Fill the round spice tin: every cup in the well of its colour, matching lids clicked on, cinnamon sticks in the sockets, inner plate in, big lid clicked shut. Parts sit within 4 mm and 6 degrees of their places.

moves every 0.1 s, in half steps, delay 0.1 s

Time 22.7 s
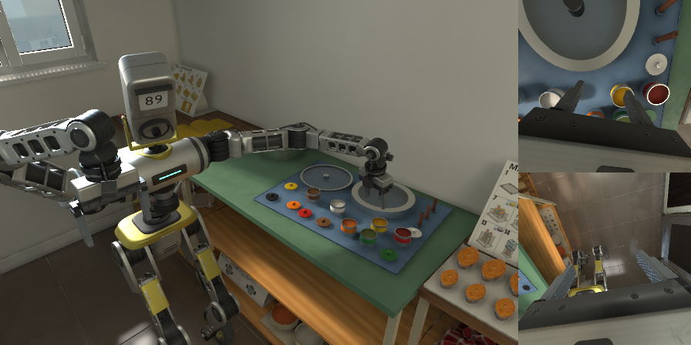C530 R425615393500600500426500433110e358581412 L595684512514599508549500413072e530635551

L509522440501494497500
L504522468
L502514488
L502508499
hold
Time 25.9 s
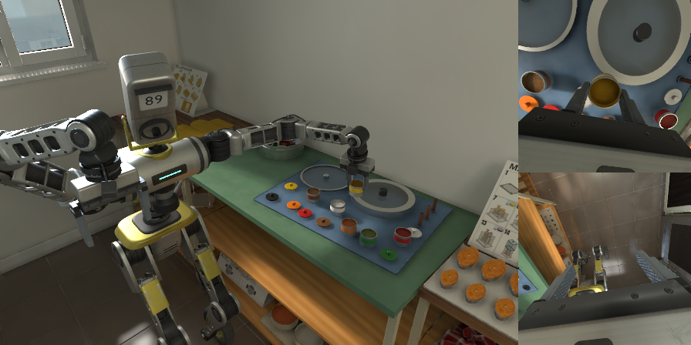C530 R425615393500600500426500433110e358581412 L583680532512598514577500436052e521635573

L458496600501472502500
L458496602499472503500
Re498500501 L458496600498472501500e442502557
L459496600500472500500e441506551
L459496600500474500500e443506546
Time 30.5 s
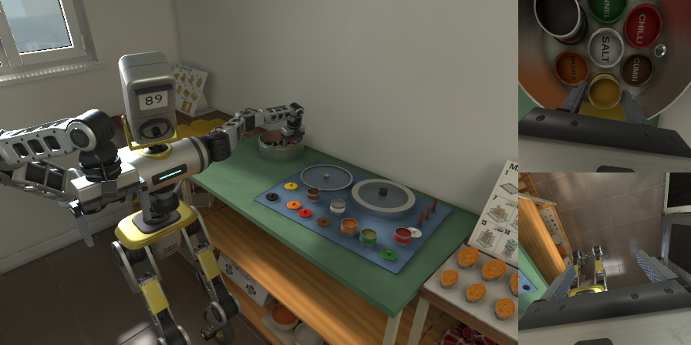C530 R425615393500600500426500433110e358581412 L530700658491598515587500550061e478641606

L500472500
L503448492500502500500e493480503
L510424478500508500500e489472505
L520418455503516501500e483470505
L531432430503526503500
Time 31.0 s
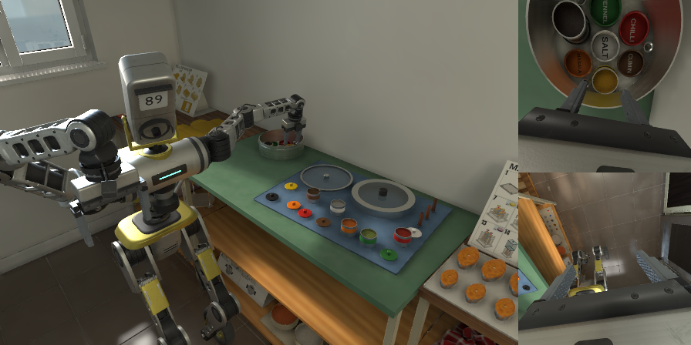C530 R425615393500600500426500433110e358581412 L532687655492598516589500546061e476636607

L542454413503532503500
L548474404503534501500
L549488399504536500500
L548498397504538500500e512504497
L550504397503538501500e526508494
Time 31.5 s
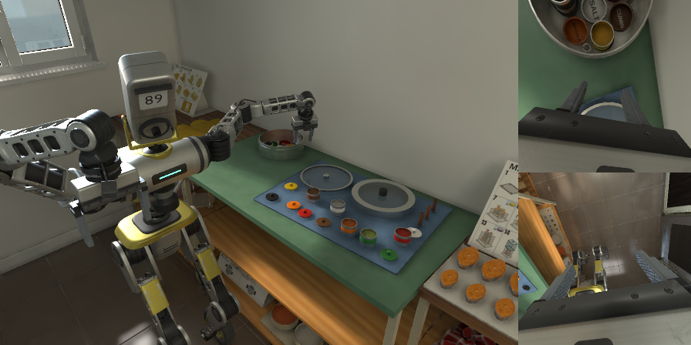C530 R425615393500600500426500433110e358581412 L542678633496598522598500521061e474631607

L551506398503536501500e533504490
L549506399504536500500e540498487
L549504399504536500500e539498486
L550504397504538498511e549504482
L550504397504538498500
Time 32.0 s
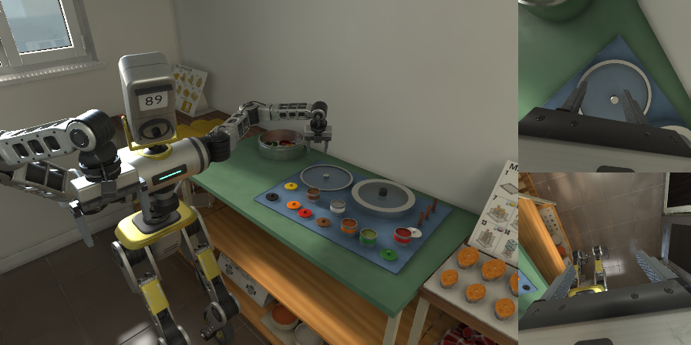C530 R425615393500600500426500433110e358581412 L557679602504596526598500483061e483632605

L550504397504536498500
L551504398504536498500
L551504398504538498500
L550504397503538497500
L550504397503536497500
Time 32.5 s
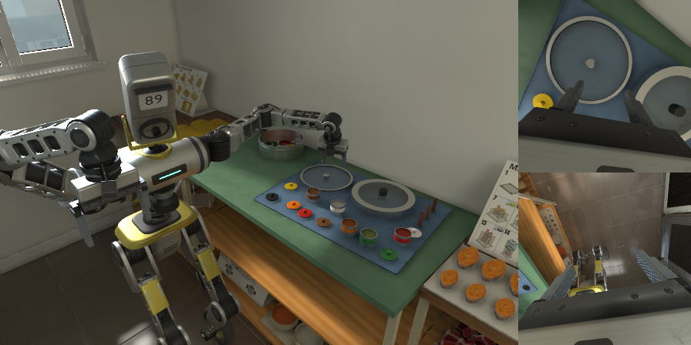C530 R425615393500600500426500433110e358581412 L571680574515595527586501449072e498632597

L550506397503536497500
L552504396503536497500
L549504395503538497500
L549504395503538497500
L549504395502536495500
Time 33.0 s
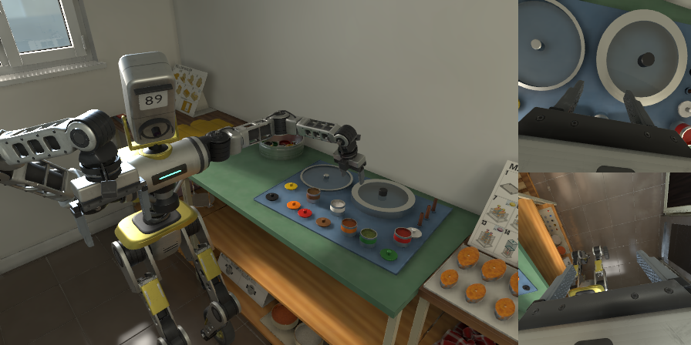C530 R425615393500600500426500433110e358581412 L583681549525594523566500425072e514634583

L549504395502536495500
L549504395502538495500e541506428
L551504394502538495500e535502424
L551502394501536493500e531502420
L549504395501536493500e526504417
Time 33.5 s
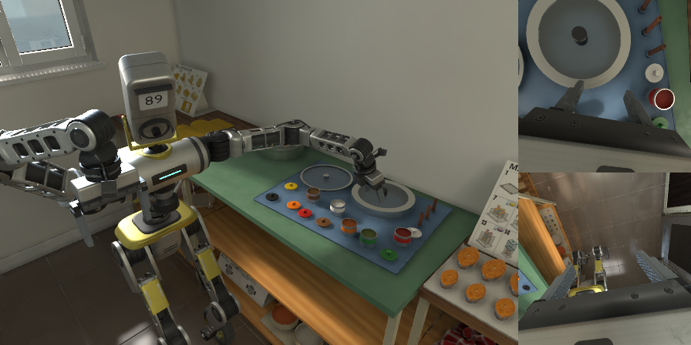C530 R425615393500600500426500433110e358581412 L598682517536592514534501406072e526637563

L549504395500538496500e521504411
L547506396500536496500e513504408
L546508398500534494500e510502400
L539514416500530494500
L526522443500520496500
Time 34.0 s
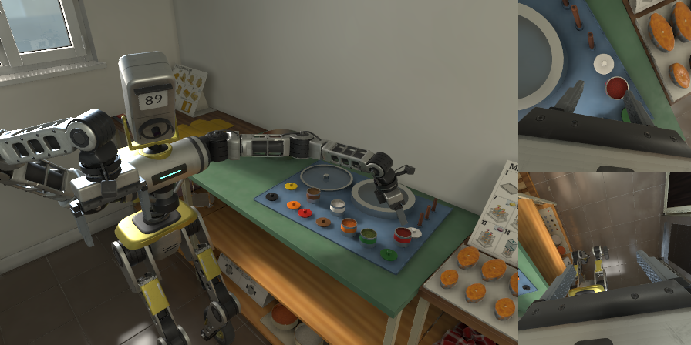C530 R425615393500600500426500433110e358581412 L609684491542591502504500400072e531638537

L515522470499510498500
L508516488499504498500
L504508498
hold
hold
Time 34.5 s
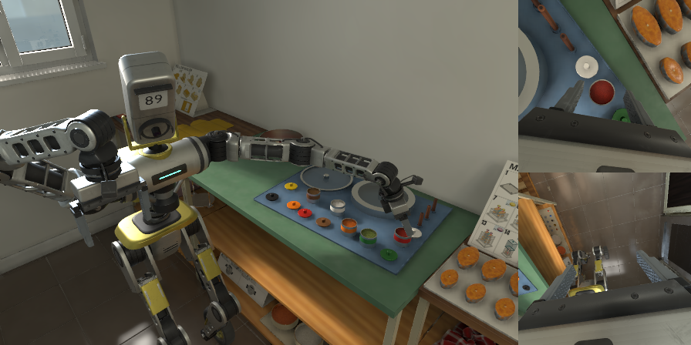C530 R425615393500600500426500433110e358581412 L613688483544590498493501400072e531639527

hold
L497512503
L495526504
L496536502
L498540501
L500532500
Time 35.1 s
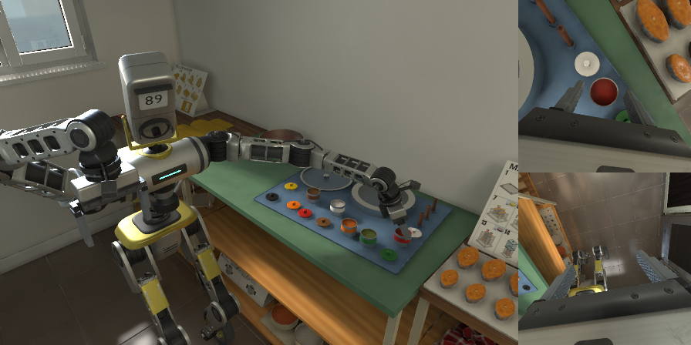C530 R425615393500600500426500433110e358581412 L612694483544590498494501400072e531642528

L500520500
L500508500
hold
hold
L500500500498500501472
hold
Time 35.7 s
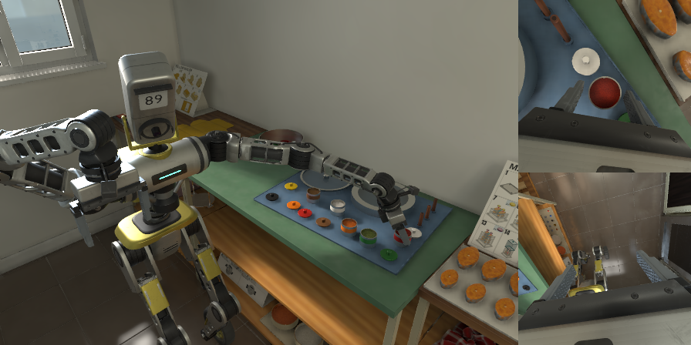C530 R425615393500600500426500433110e358581412 L612698483544590498494500400072e530644528

hold
hold
L500490500
L499474503
L494452518500498500500
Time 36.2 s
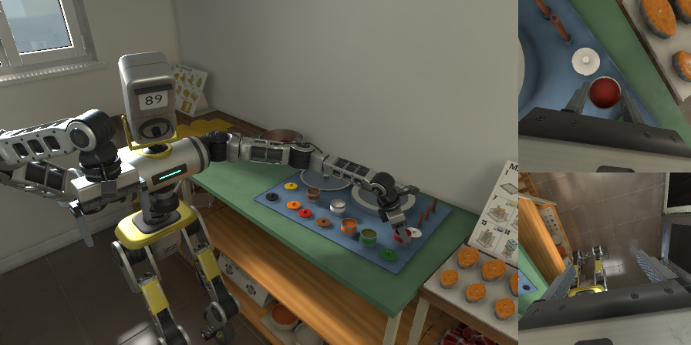C530 R425615393500600500426500433110e358581412 L612698483544590497494500400053e530643528

L487432542500496500500
L479430569500492500500
L473444590500488500500
L469464602500486500500
L467480607501486502500
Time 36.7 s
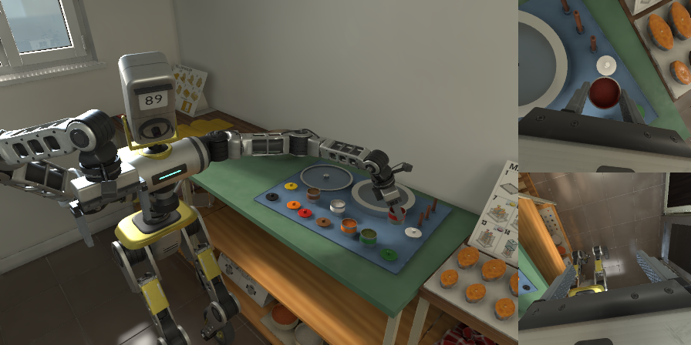C530 R425615393500600500426500433110e358581412 L608682497544590500499500400053e530638546

L464488611501486502500
L464492611501484502500
L462496611500484500500
L461496610500486500500
L461496610501486502500
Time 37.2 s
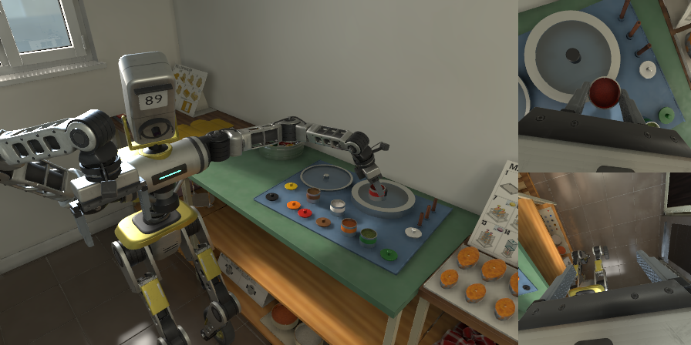C530 R425615393500600500426500433110e358581412 L600678523544590505512500401053e522636572

L463496607499484503500
L461496608500484500500
L461494608500486500500e439494562
L459494608500486500500e436498555
L458496607501486502500e438498548
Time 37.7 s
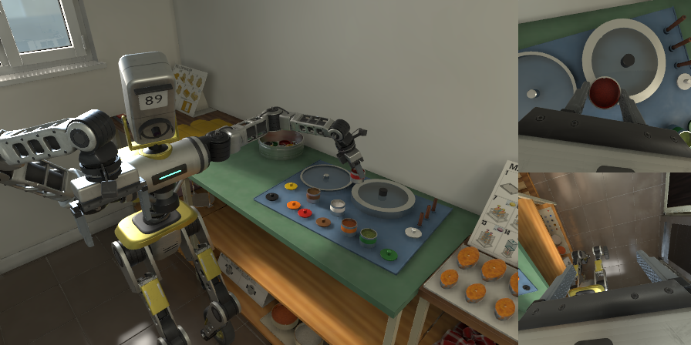C530 R425615393500600500426500433110e358581412 L588677556543590512527500404053e506633591

L458496607501484502500
L458496607500484500500
L458496607500486500500
L456494607500486500500e434500530
L456494607500484500500e437502525
